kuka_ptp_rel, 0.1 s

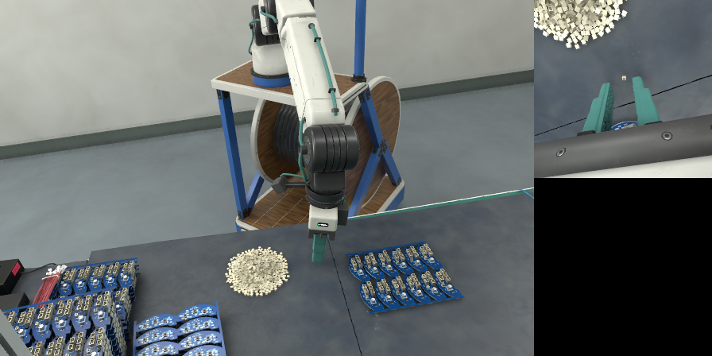R joints -43 67 49 -8 63 107, 853 518 29, 11 -6 -99, -86 -51 -6, 24. Camera 1346 839 601, -63 -55 -56, -61 79 -10

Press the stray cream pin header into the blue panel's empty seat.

PTP_REL {A1 -0.28, A2 -0.99, A3 1.92, A4 -1.59, A5 -2.05, A6 -2.10}
